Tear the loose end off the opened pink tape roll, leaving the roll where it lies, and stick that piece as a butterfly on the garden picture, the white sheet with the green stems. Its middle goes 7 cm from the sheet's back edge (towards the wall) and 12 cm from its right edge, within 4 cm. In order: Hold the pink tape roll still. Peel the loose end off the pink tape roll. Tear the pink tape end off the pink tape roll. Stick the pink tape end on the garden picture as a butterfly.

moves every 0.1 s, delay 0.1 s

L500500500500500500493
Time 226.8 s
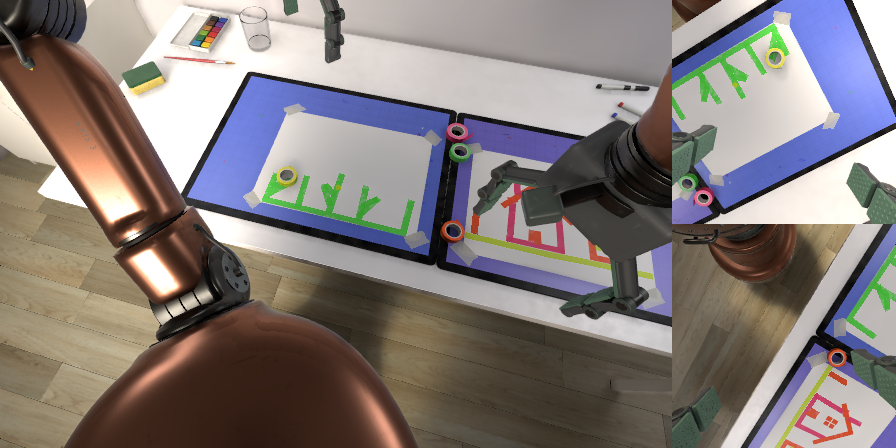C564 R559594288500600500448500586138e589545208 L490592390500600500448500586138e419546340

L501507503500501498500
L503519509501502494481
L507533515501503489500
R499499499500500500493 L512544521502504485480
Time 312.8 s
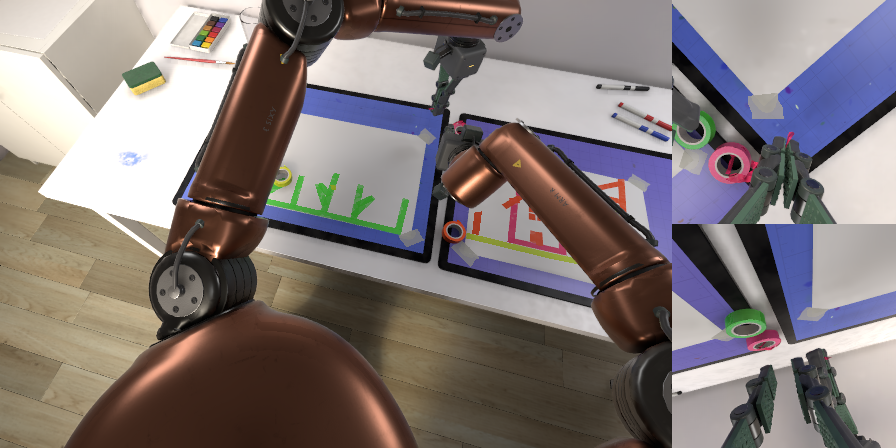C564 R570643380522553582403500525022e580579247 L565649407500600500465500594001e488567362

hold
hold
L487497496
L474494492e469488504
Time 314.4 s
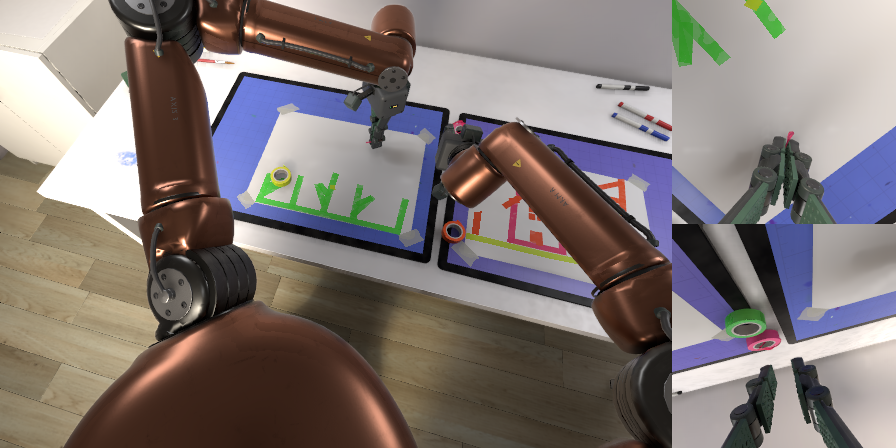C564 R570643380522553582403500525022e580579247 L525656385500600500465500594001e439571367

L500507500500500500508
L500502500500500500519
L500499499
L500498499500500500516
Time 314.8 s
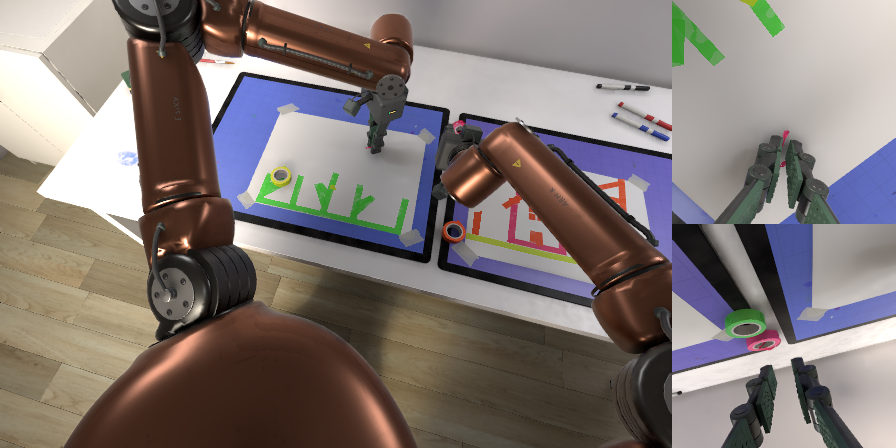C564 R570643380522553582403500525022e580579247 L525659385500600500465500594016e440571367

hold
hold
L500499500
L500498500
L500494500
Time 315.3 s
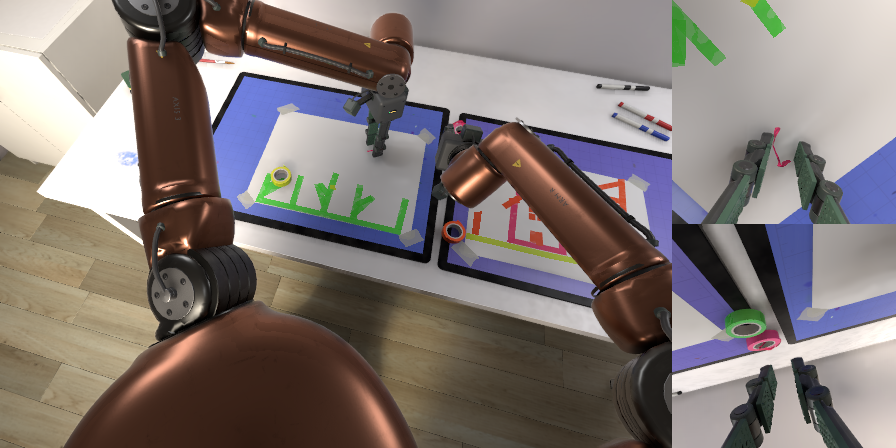C564 R570643380522553582403500525022e580579247 L525659385500600500465500594028e440571367

L500489500
L501484500
L503481500
L505479501
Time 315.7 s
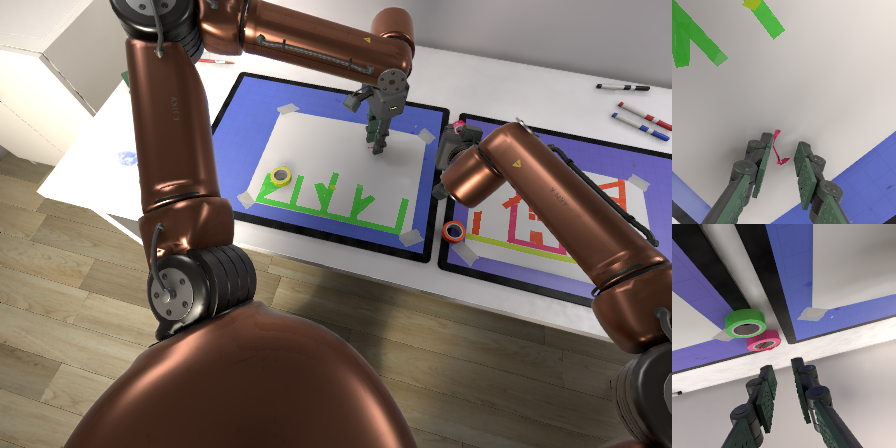C564 R570643380522553582403500525022e580579247 L525655385500600500465500594028e439570367

L505480501
L504486501
hold
hold
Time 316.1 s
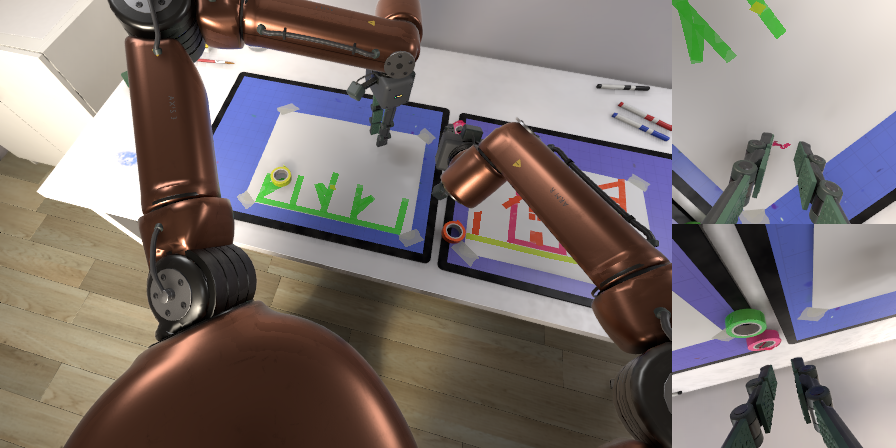C564 R570643380522553582403500525022e580579247 L527649386500600500465500594028e440569366

hold
hold
L500494500500504500495
L500490502500509500486
L501488504500515500500
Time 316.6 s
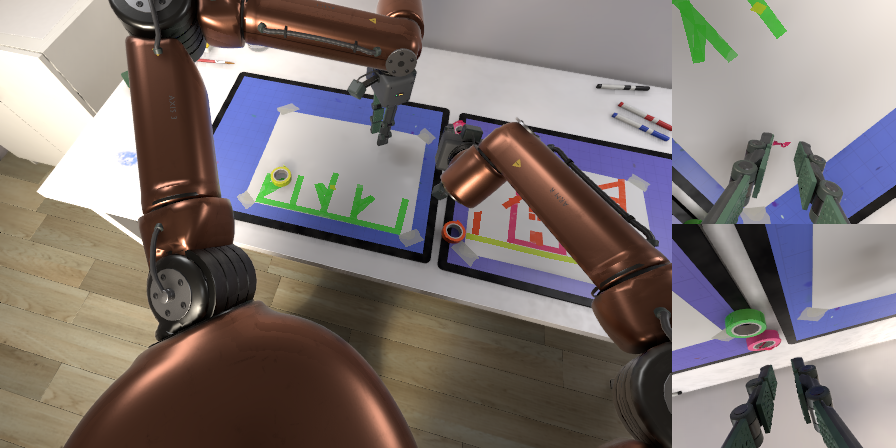C564 R570643380522553582403500525022e580579247 L527648386500600500466500594028e440569366

L502492505500519500480e504495499
L504497506500521500500
L505502506500521500473
L504506505500519500500
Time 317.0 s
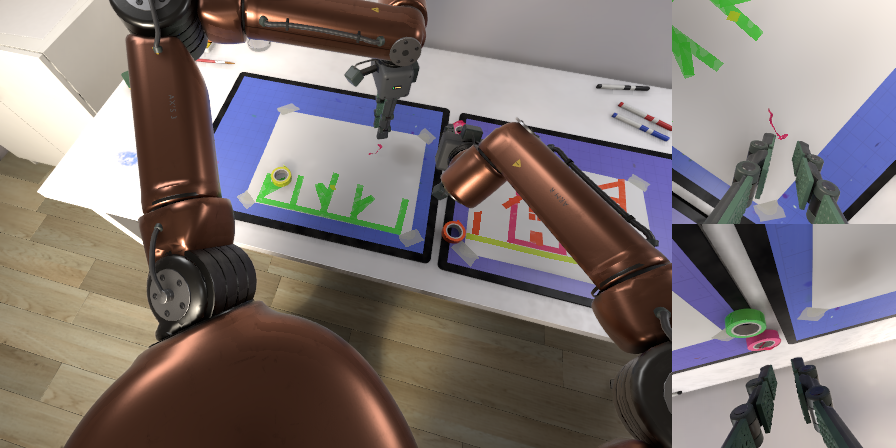C564 R570643380522553582403500525022e580579247 L528645388500600500487500599021e442568366

L503508503500516500500
L501512500
L501516497
L500517493
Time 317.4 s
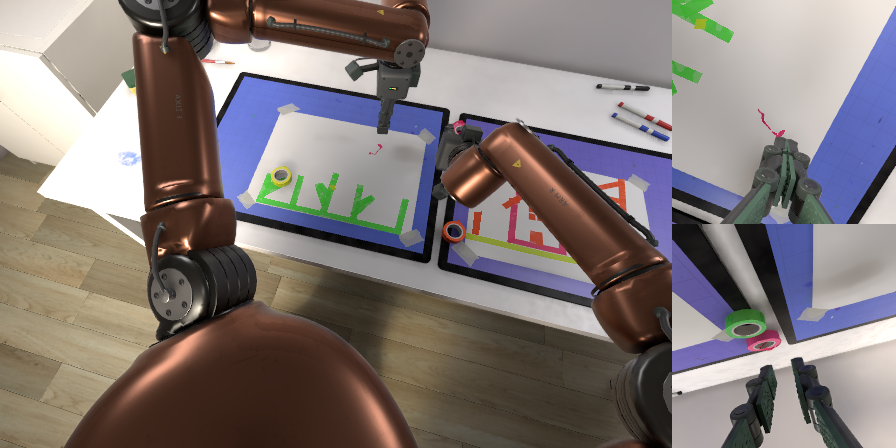C564 R570643380522553582403500525022e580579247 L529648389500600499507501600000e444568367

L499513490
L499510488
L498510488
L499511490
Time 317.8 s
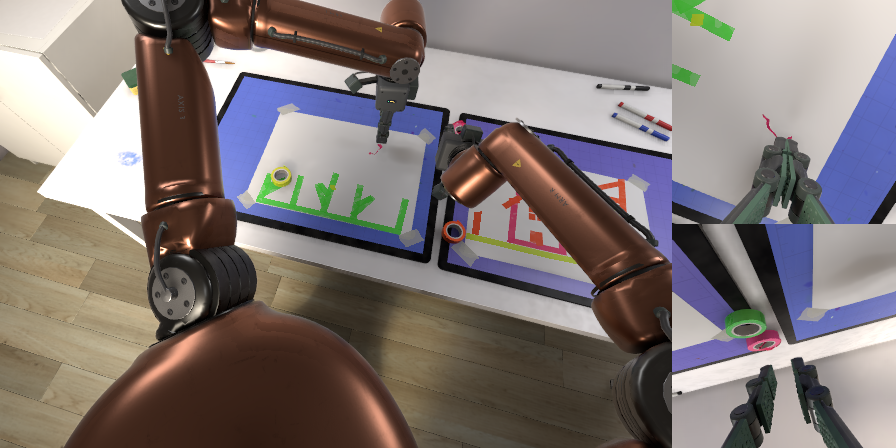C564 R570643380522553582403500525022e580579247 L529654386500600500508500600000e443570367

L499512492
L500511495
L499510496500501500500
L500508498
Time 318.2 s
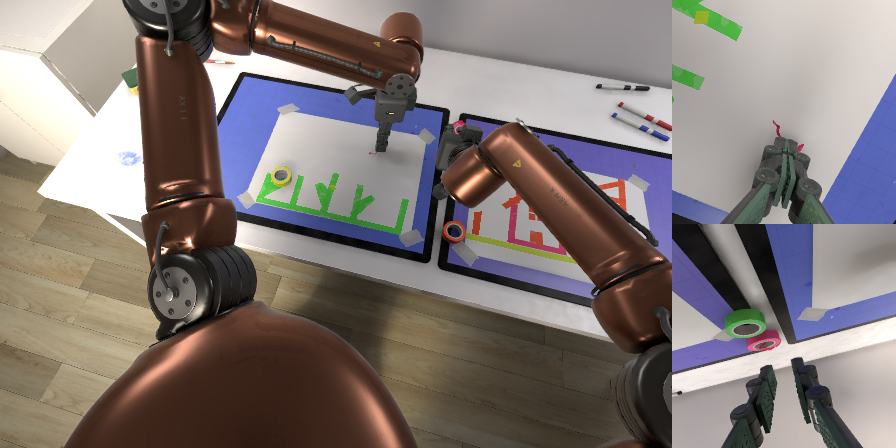C564 R570643380522553582403500525022e580579247 L529659383500600500508500600000e443571368

L500506499
L500504499
hold
L500500500
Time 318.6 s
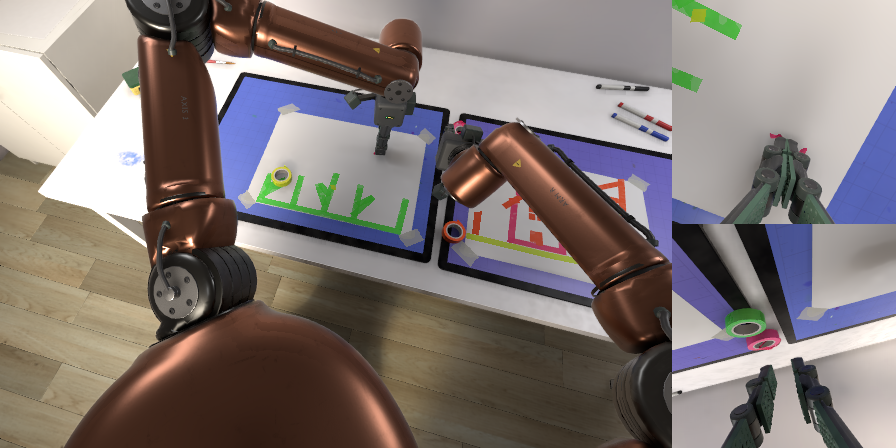C564 R570643380522553582403500525022e580579248 L529660383500600500508500600000e444571368

L500497500
L500493500
L501488499
L504482499e502493498
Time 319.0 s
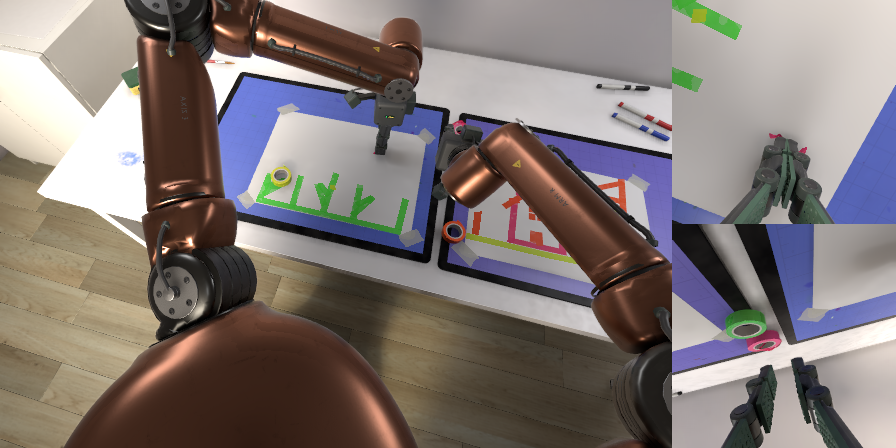C564 R570643380522553582403500525022e580579247 L529659383500600500508500600000e443571367

L507479499e505490497
L509479499e506492498
L508481499e506493498
L505487499e504496499
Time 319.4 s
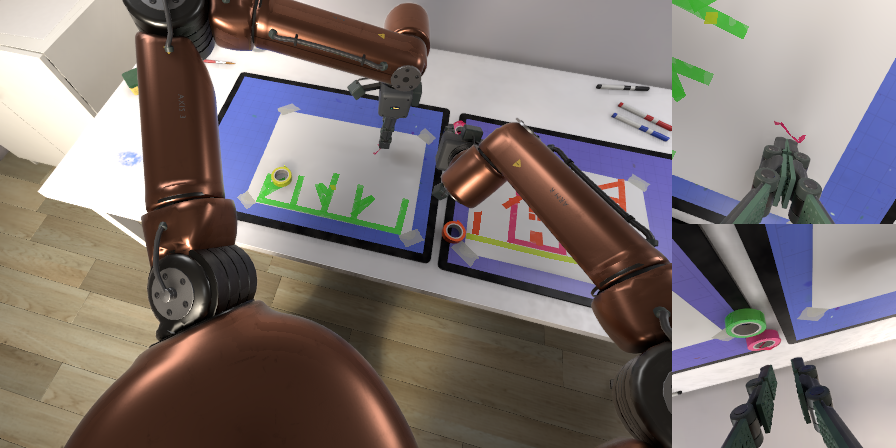C564 R570643380522553582403500525022e580579247 L531652383500600500508500600000e445568367

hold
hold
hold
L497502501500504500500
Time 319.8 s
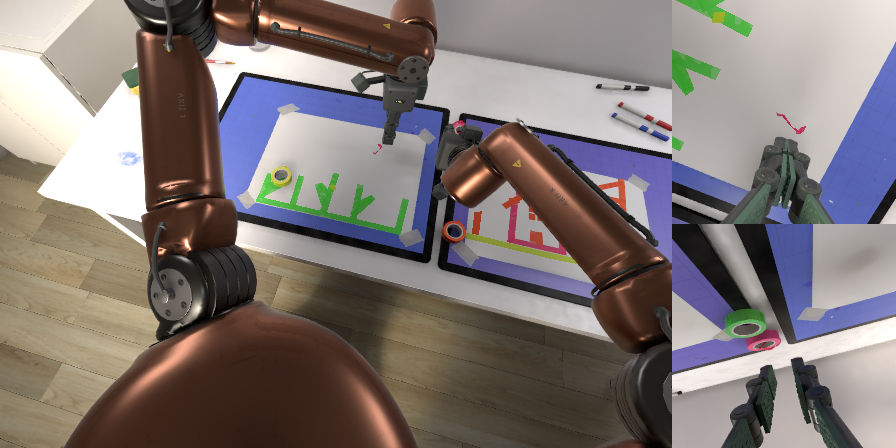C564 R570643380522553582403500525022e580579247 L532649383500600500508500600000e445567367

L493504503500508500500
L489506505500512500500
L487507505500514500500
L488508503500512500500
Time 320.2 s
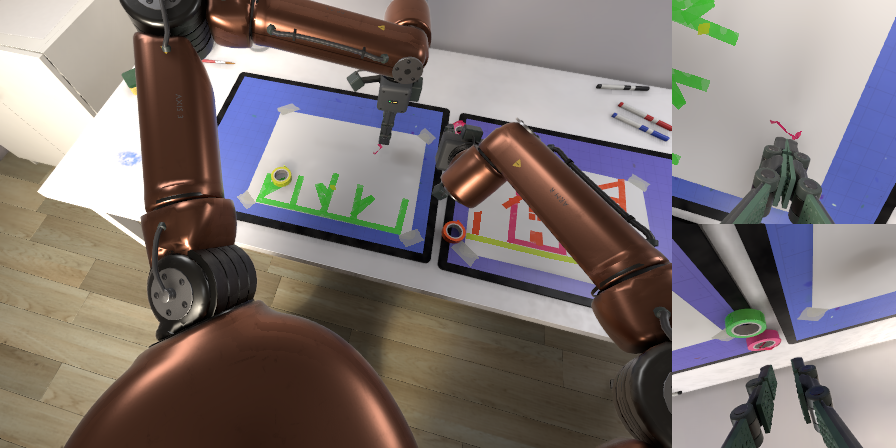C564 R570643380522553582403500525022e580579247 L530651384500600500519500598000e444568367

L490509501500509500500
L494510497
L496511494
L496509491
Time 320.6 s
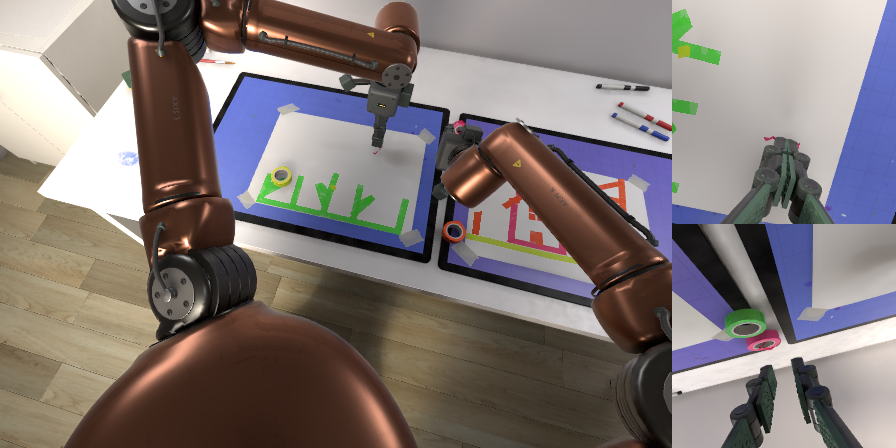C564 R570643380522553582403500525022e580579247 L527654384500600500529500596000e440570367

L496508490
L496507490
L497507492
L498507494
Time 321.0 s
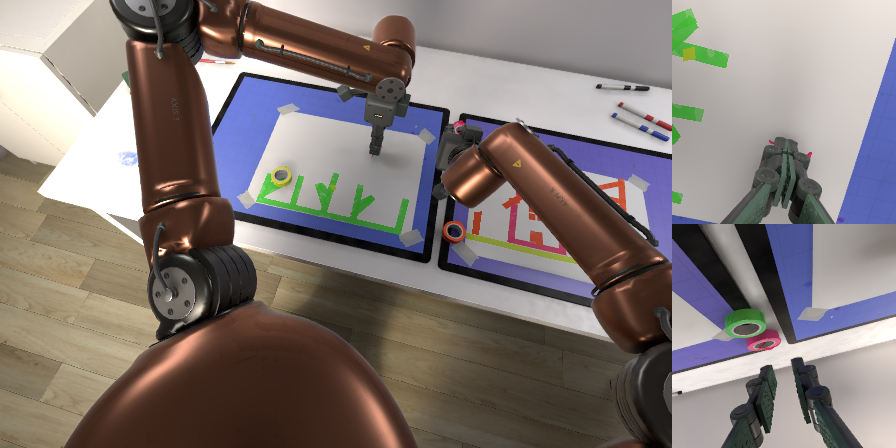C564 R570643380522553582403500525022e580579247 L525658381500600500529500596000e439572367

L499506496
L499506498
L500505499
L499504499
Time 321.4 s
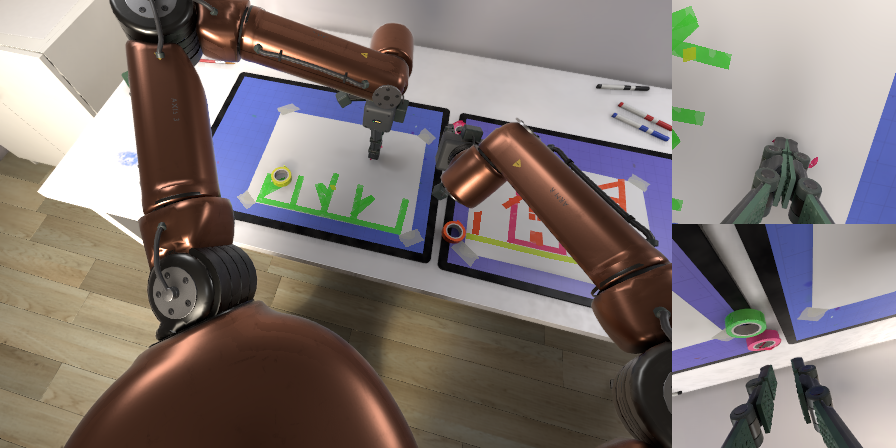C564 R570643380522553582403500525022e580579247 L525660380500600500529500596000e439572367

hold
L499499499
L500494500
L502491503
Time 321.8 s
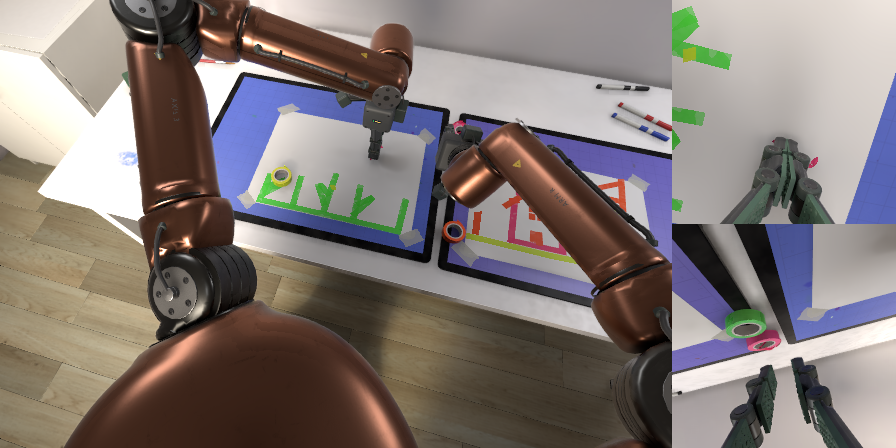C564 R570643380522553582403500525022e580579247 L525659380500600500529500596000e438572367

L504489507
L508493514
L510497519
L509502517
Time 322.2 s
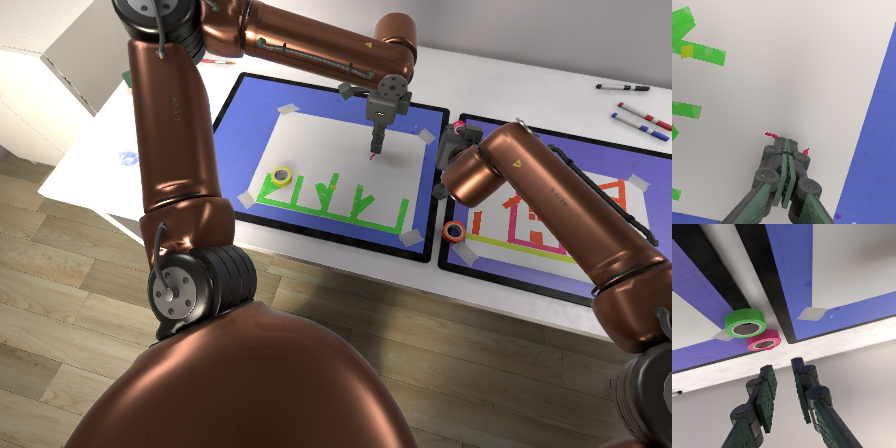C564 R570643380522553582403500525022e580579247 L527657383500600500529500596000e440571367

L506505511
L503507505e506497500
L501508501
L500507500
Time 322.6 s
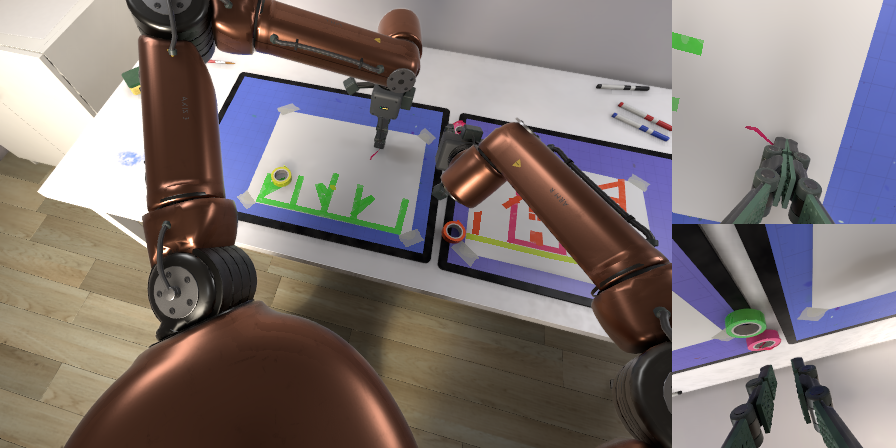C564 R570643380522553582403500525022e580579247 L529659387500600499529501596000e444571368

L500506499
L499504499
hold
L499500499500500500500
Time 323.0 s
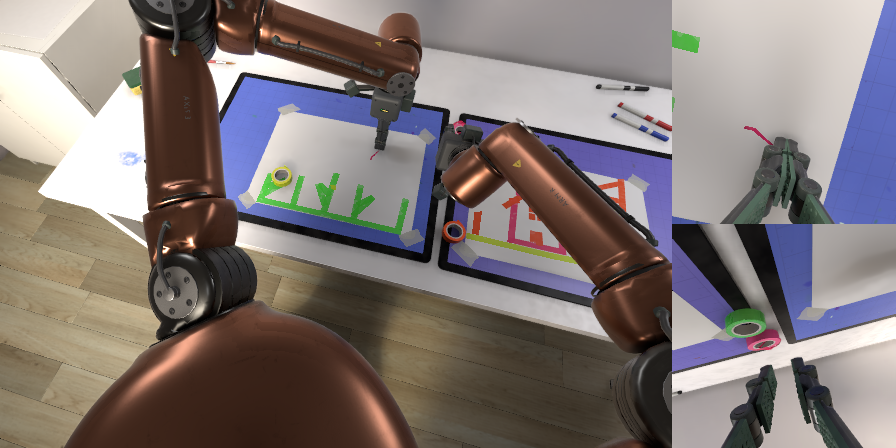C564 R570643380522553582403500525022e580579248 L529660388500600500529500596000e445571368

L499495499
L500490499
L502486497
L506481493
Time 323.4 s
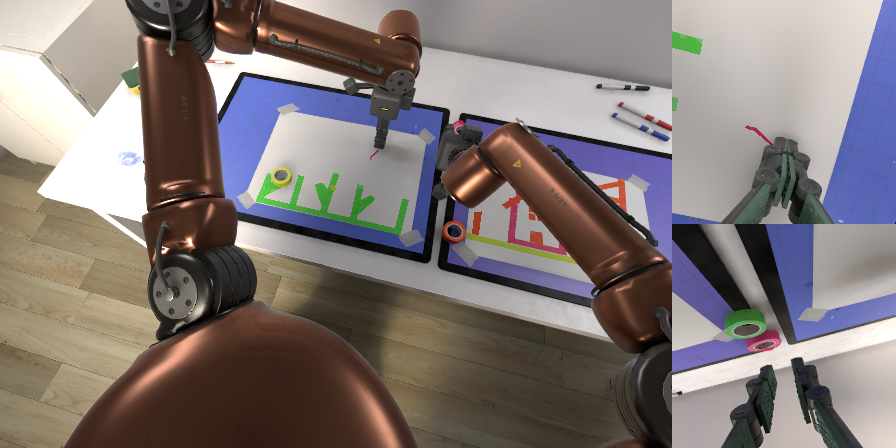C564 R570643380522553582403500525022e580579247 L529658387500600500529500596000e444570367

L510478489
L512476488
L511479488
L507486492
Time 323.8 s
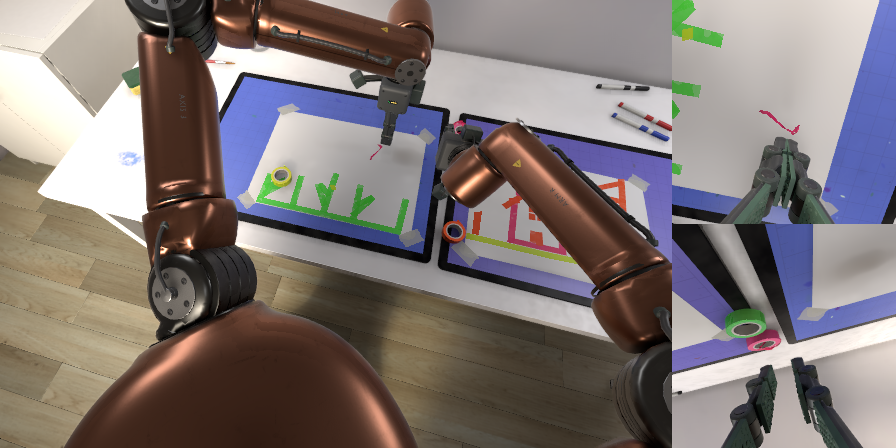C564 R570643380522553582403500525022e580579247 L532650384500600500529500596000e445569367

hold
hold
hold
R500491495500500500508 L500493500500500500510
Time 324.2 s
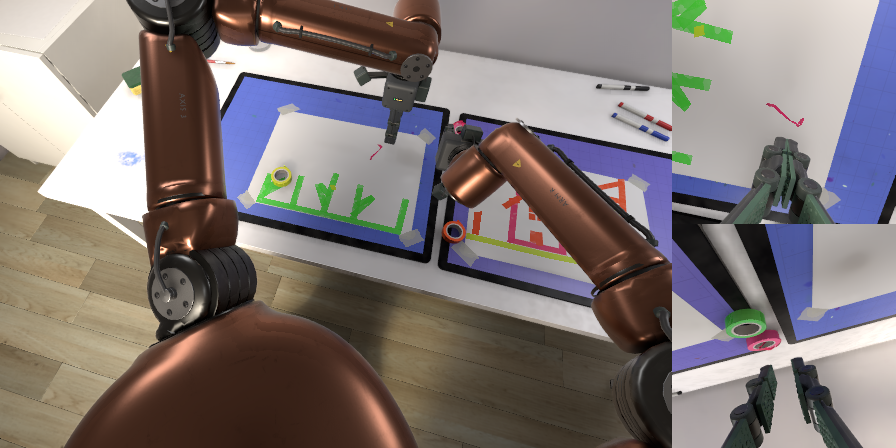C564 R570643380522553582403500525022e580579247 L534648382500600500529500596000e446568367

R502481490500500500522 L499486500500500500519
R507470481 L496477501
R514466474500500500527 L493472501500500500527
R522467468 L489471504e489495496
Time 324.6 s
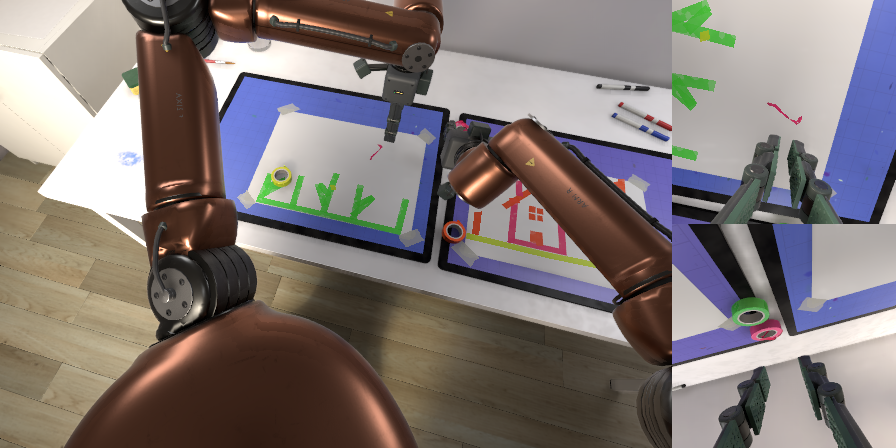C564 R572635375522553582403500526046e584573242 L532641383500600500529500596022e444567366

R528471466500500500516 L486471506500500500523
R529479469 L481473507
R524486476 L478474508500500500518
R514494486 L474476510
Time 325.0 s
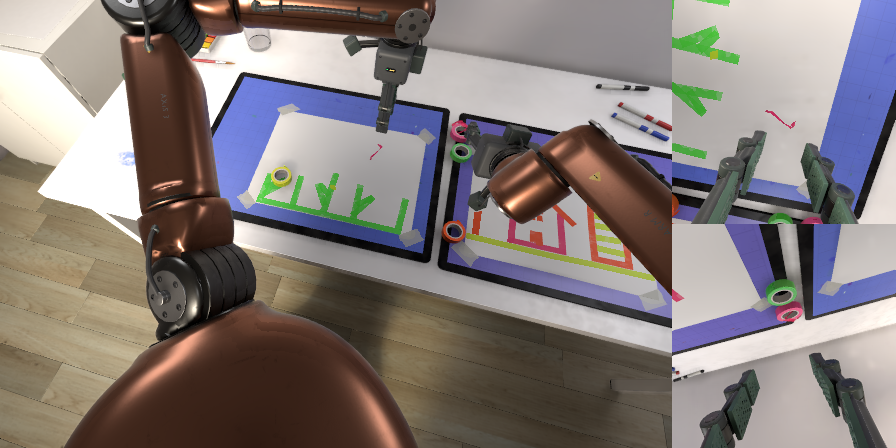C564 R582626364522553582403500525062e591567229 L526631385501600500529500596049e438567365

R506498494 L473478512500500501513
L475483510
L480488508
L488494504
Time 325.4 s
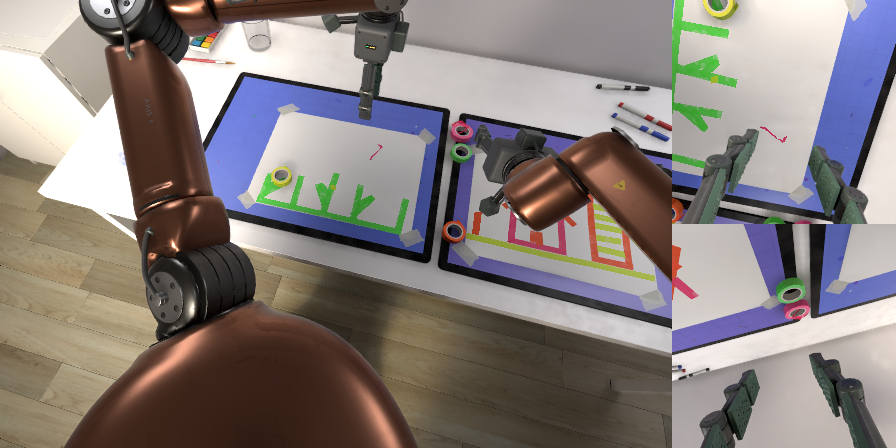C564 R583626362522553582403500525062e592567227 L517625389500600500529500596062e432570364

hold
L499499500
hold
hold
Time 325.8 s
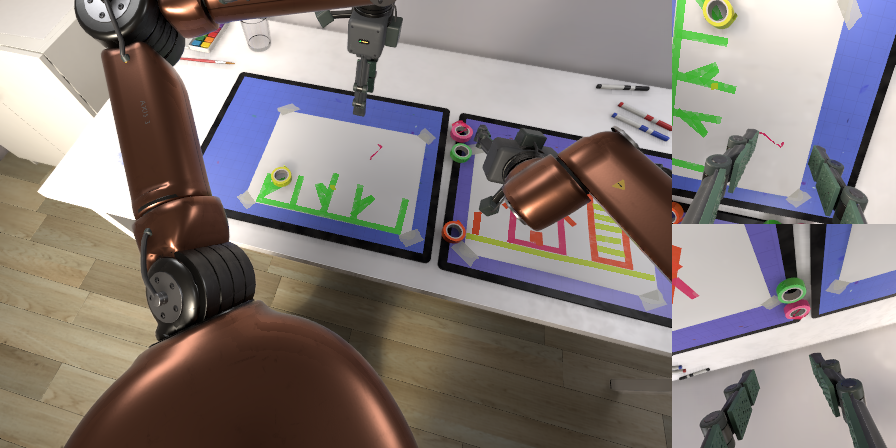C564 R583626363522553582403500526062e592567228 L516624390500600500529500596062e431570364

hold
hold
hold
hold
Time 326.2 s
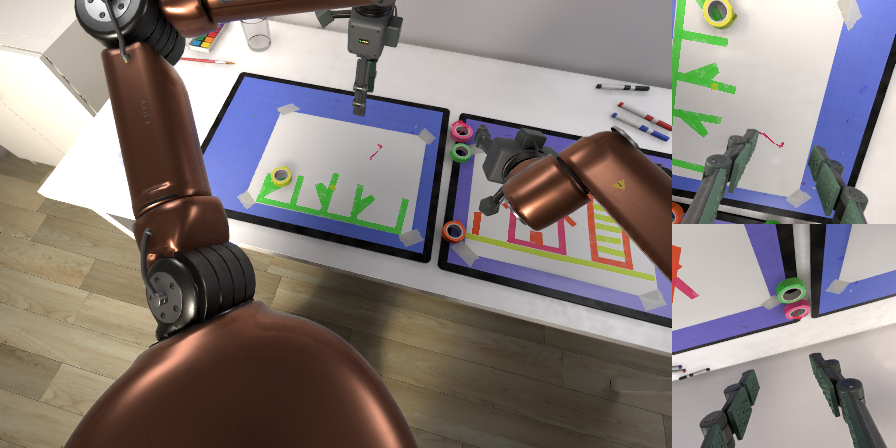C564 R583626363522553582403500526062e592567228 L516624390500600500529500596062e431570364

hold
hold
hold
hold
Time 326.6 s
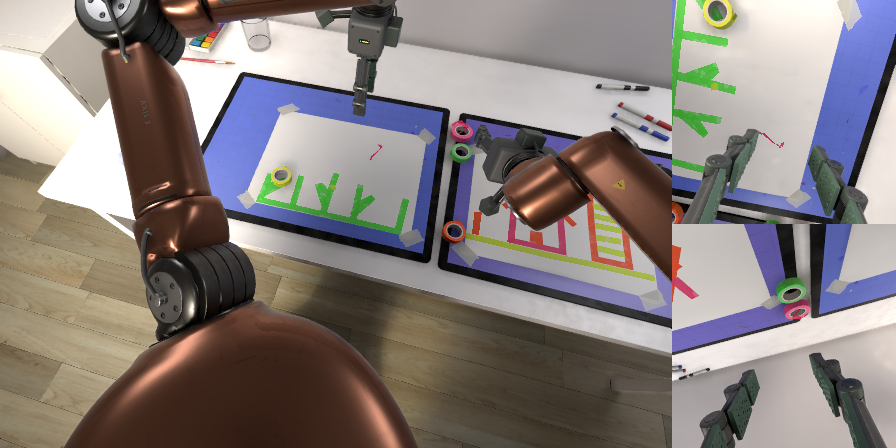C564 R583626363522553582403500526062e592567228 L516624390500600500529500596062e431570364

done
